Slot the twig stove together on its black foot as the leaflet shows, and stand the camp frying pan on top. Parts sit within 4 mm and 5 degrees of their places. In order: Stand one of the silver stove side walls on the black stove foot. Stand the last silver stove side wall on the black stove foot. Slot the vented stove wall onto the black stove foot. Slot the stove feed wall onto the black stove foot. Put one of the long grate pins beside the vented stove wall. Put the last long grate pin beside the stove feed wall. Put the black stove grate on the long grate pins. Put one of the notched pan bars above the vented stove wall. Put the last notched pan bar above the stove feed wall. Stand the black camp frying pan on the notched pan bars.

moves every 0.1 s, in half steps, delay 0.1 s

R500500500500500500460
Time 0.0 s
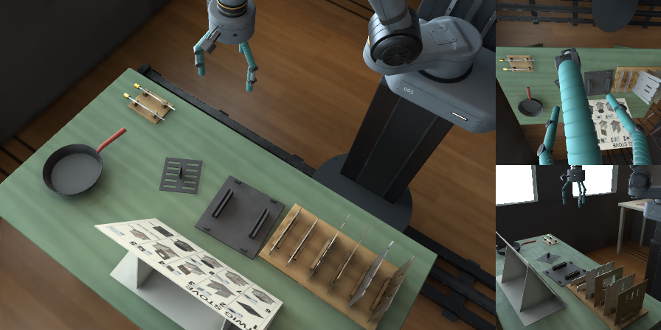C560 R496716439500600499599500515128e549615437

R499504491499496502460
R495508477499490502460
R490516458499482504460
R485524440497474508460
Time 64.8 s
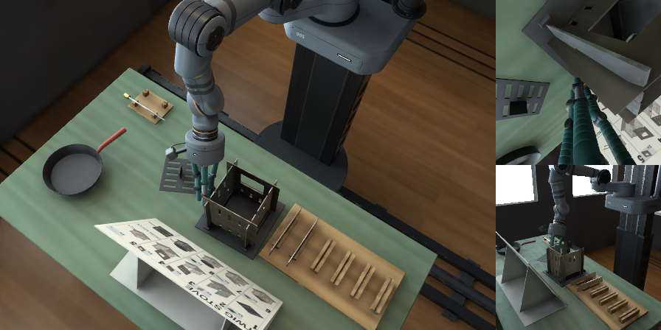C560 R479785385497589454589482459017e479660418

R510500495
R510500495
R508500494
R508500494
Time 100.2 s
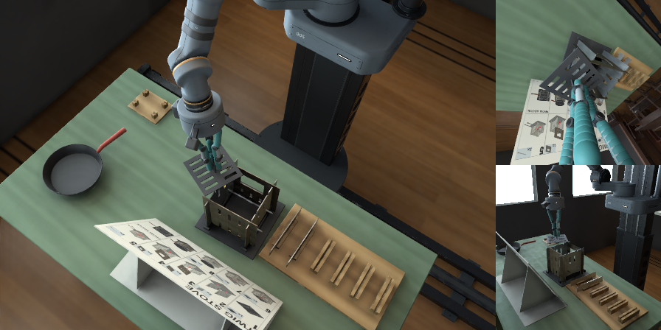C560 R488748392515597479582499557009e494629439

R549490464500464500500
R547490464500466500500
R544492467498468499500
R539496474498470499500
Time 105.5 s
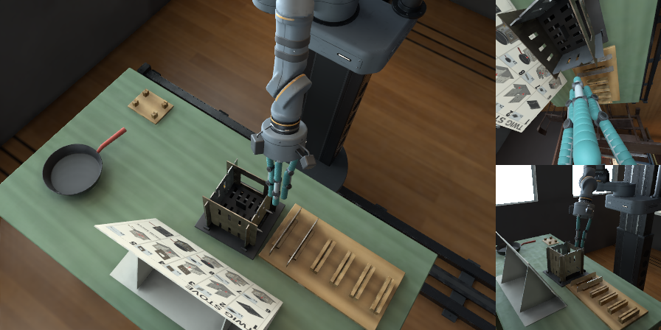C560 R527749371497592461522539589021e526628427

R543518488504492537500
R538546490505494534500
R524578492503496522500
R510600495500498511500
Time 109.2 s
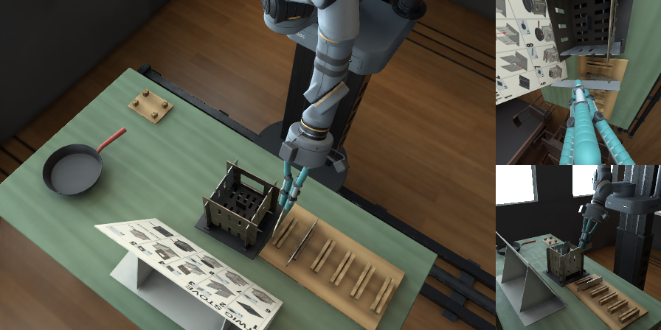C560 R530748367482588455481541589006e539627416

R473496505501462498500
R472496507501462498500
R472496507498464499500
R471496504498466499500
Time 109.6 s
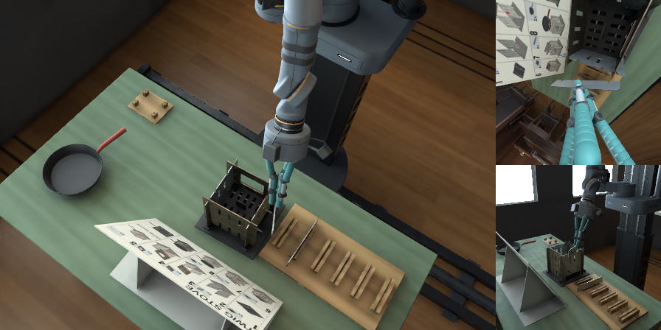C560 R524748368496588453456541580006e525627424

R473498505500466500500
R472500507501464498500
R473500505501462498500
R472500507502462501500
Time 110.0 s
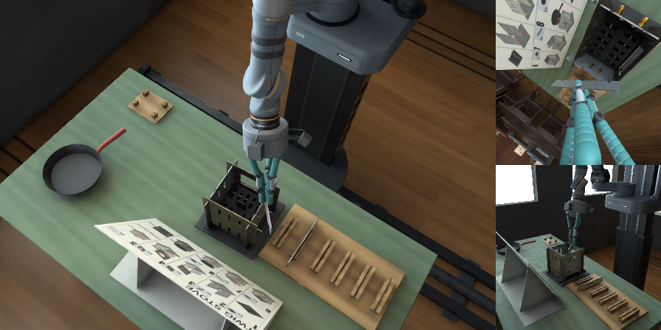C560 R518747369509587452437542565006e514628428

R472498507500462500500
R474496508500462500500
R471496509499462502500
R471498509499462502500
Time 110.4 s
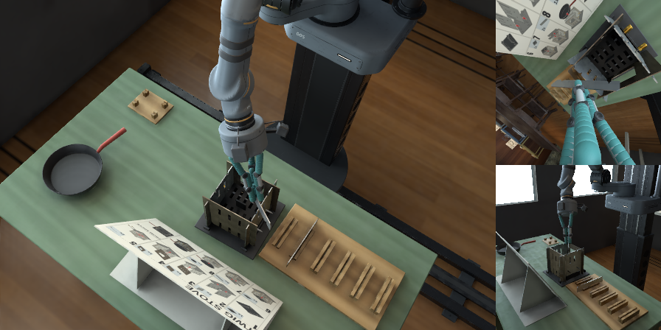C560 R512746370523587457421543545006e504627424

R471498509500462500500
R471498509502462501500
R469498508501462503500
R472498507499464502500
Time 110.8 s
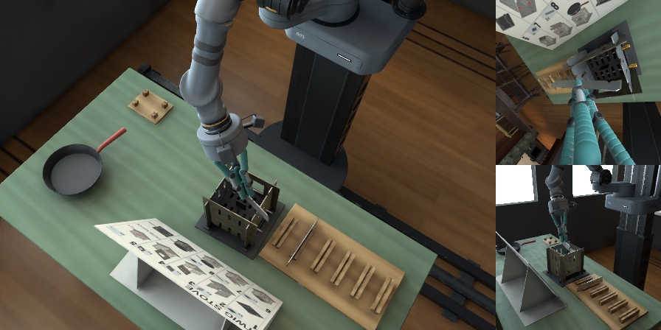C560 R506746372535587466412543520006e496630424

R474500508500466500500
R478510507500474500500
R488522504500486500500
R496524501499494502500
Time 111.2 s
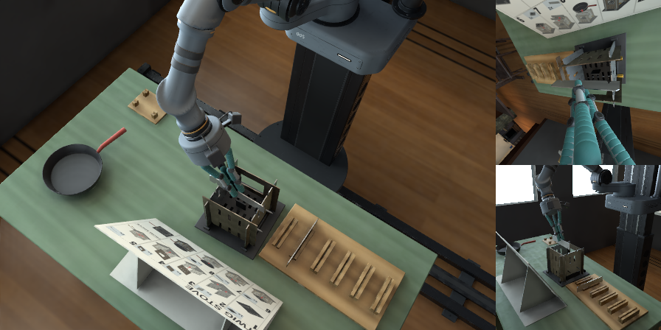C560 R500746374542587476410543498006e490635422

R498516499499498502500
R500506500
hold
R500500500
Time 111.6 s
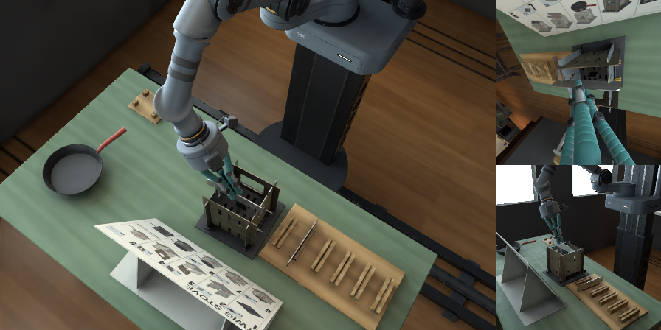C560 R499750374542588477410542495006e489638420

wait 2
R503504499
R503512497
R503516497
R501518498
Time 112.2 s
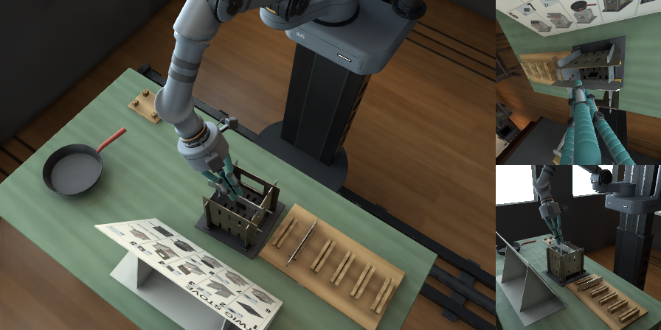C560 R500751374542587477410542495006e489639420

R501518498497500501500
R500518500
R499516502
R498514499
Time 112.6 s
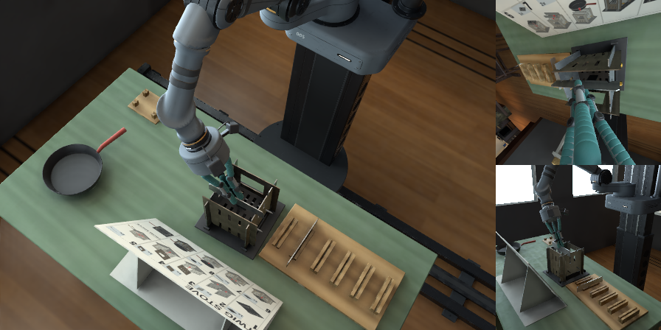C560 R500756373542587476409542494006e488642418

R500510500
R500504500
hold
hold
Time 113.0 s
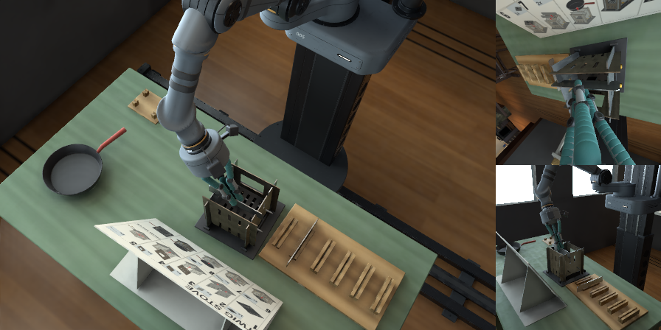C560 R500758373542587476409542494006e487643418

R500502500500500500512
hold
hold
hold
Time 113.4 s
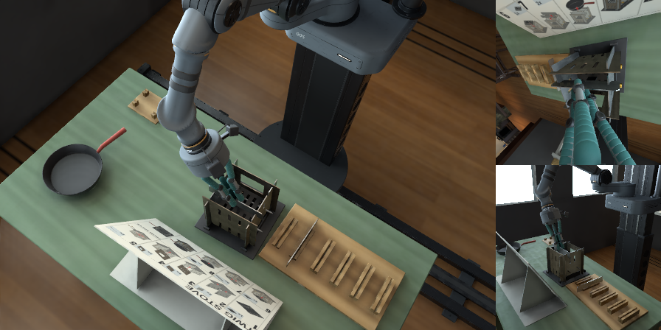C560 R500758373542587476409542494015e487643418

R500496500500500500504
R500480500
R504464499500504500500
R514454497500514500500
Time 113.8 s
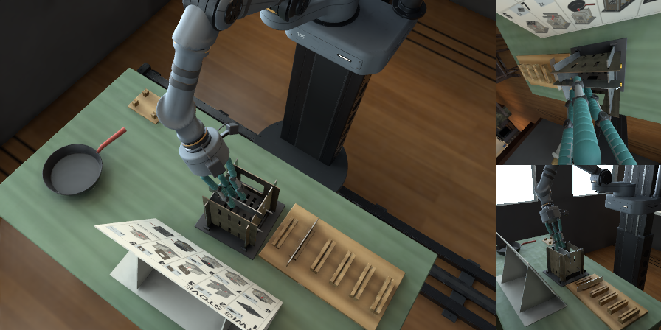C560 R500756373542587476409542494022e488642418

R526454492501522498500
R534474487501530498500
R539496486500534500500
R539506486500536500500
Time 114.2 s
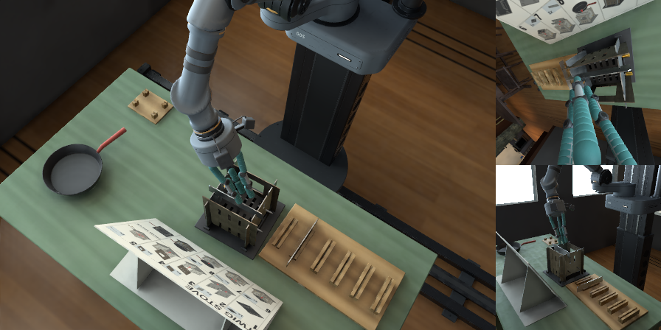C560 R506748371536587468410542513022e494633421

R536508487501536498500
R536508489501536498500e534494499
R536506487500536500500e541496504
R536506489500536500500
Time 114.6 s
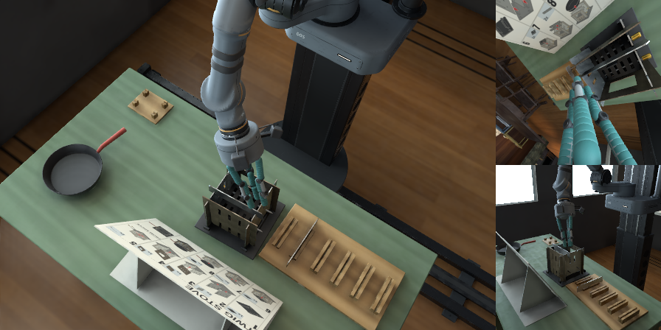C560 R514750368526588460417542537022e502630420

R538506488500536500500
R537506486498536499500
R536506487498536499500
R536506489500538500500
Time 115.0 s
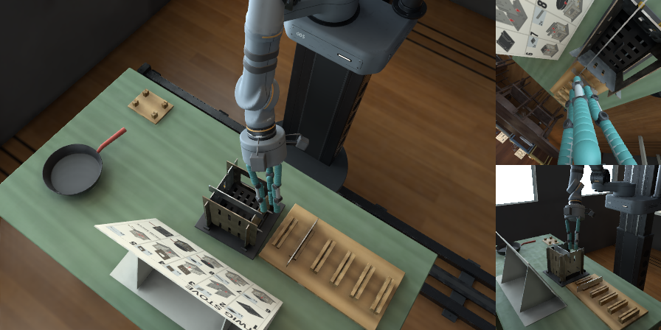C560 R522751366514588454430542558022e513630421

R536506487501538498500
R538506488501536498500
R538508488500536500500
R538508488500538500500
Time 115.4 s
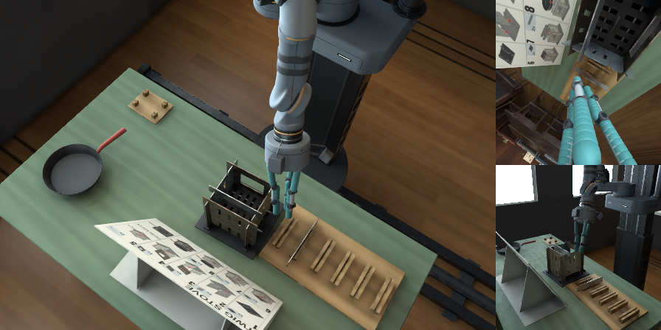C560 R531753364501588452449541575022e525632421

R536508489500538500500
R534508489499538502500
R536510489499538502500
R537516492499538502500
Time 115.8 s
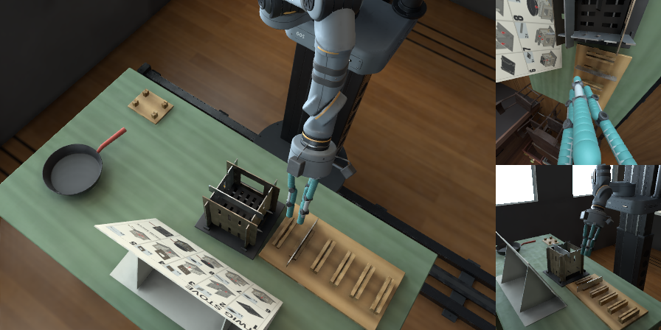C560 R539754361488588454472541586022e540632414

R536528489499538502500
R534554489499536502500
R529578491500530500500
R519586494500520500500
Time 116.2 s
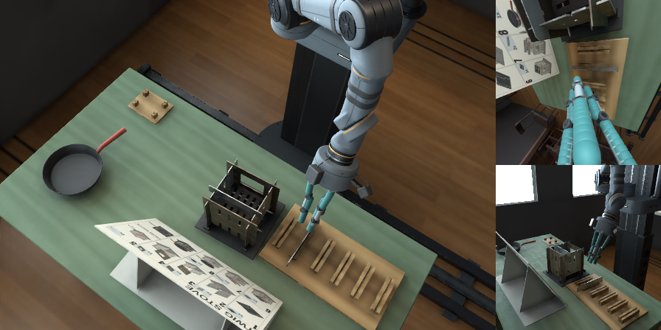C560 R547764360476588459495541591022e556639404

R508580496500512500500
R503560499
R503538499
R501520498
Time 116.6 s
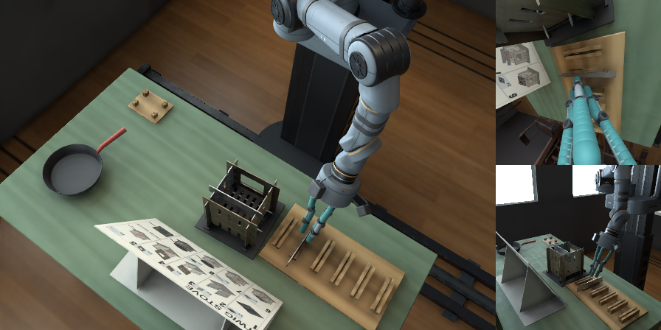C560 R549779359472588462503541591022e563654397

R500510500
R500504500
hold
hold
R498502499
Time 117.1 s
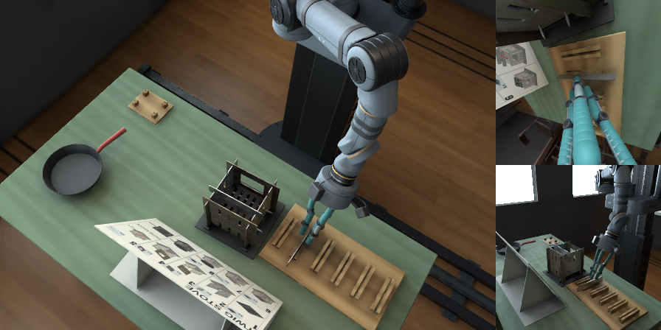C560 R549781359473588461502541591022e564657396

R493512495499500502500
R490524492
R492532493
R495532496
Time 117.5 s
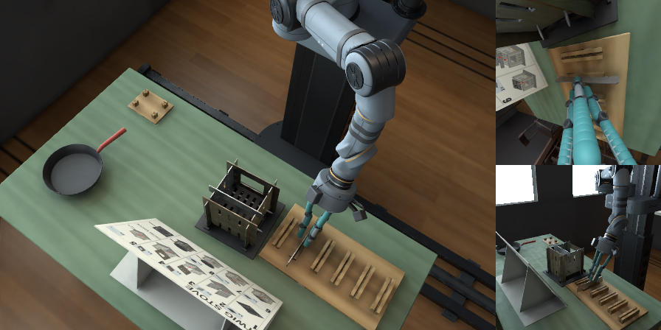C560 R547785358472588461502541591022e563660395

R498520499
R499508502500500500478
R500502500
R500502500
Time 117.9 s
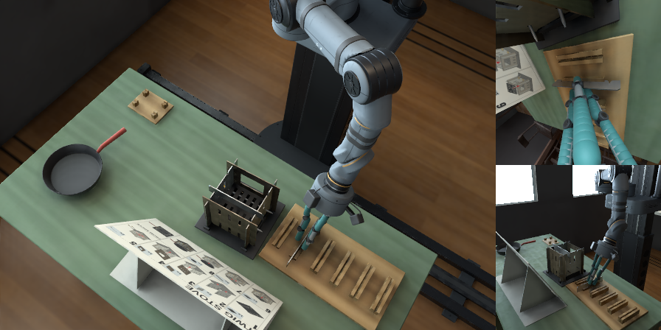C560 R547789358472588461502541591021e563665394

hold
hold
hold
hold
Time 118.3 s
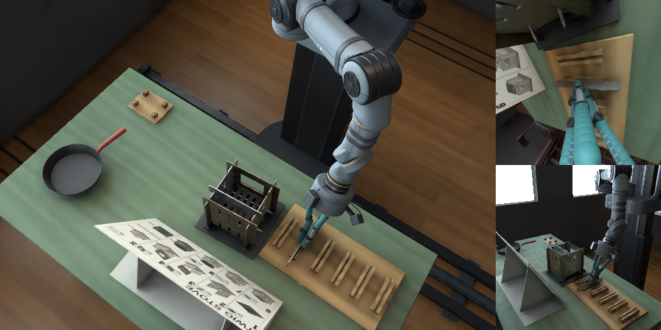C560 R547789358472588461502541591007e563665394

hold
R500484500
R500466500
R500450500
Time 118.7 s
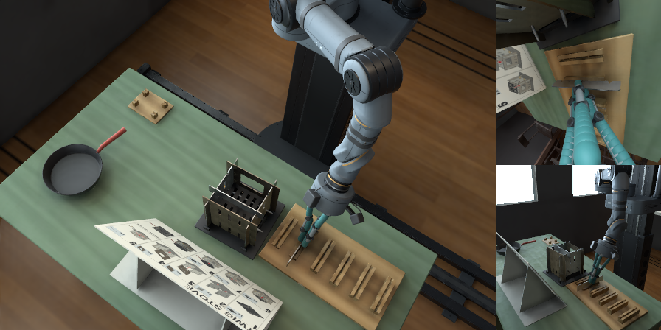C560 R547787358472588461502541591006e563664395

R499438502
R500418500
R499400502
R496392505499506502500
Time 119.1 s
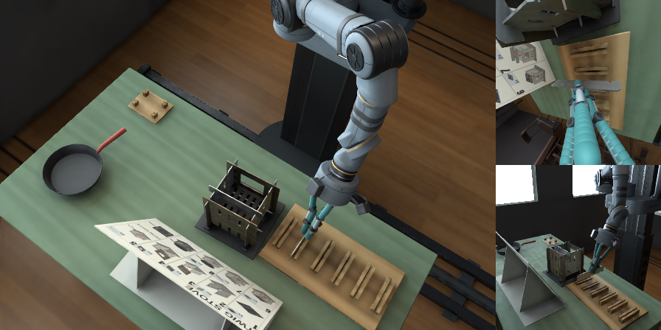C560 R547771358473588461502541591006e561650398

R488396509499512502500
R478418513501522503500
R468442518501534503500
R464468523499538502500
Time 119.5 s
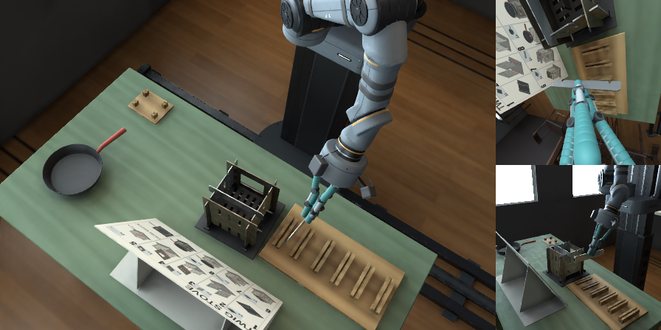C560 R543750360468588464513541590006e559630404

R463486525499540502500
R463492525501540503500
R464492523502538501500
R466492524500538500500
